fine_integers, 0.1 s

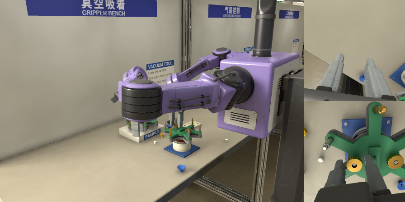R 421 10 127, 0 -1 -100, -100 -8 0, 36. L 389 302 197, -1 0 -100, 39 -92 0, 37. Base. Camera -254 926 585, 64 -71 -29, -75 -67 -3
42116,950,12709,23083,-21229,30,3607,38935,30219,19696,-30773,-6278,78,3686,0,0,0

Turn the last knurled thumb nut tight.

42124,961,12658,23616,-20648,51,3607,38924,30202,19696,-30769,-6276,80,3686,7,0,4
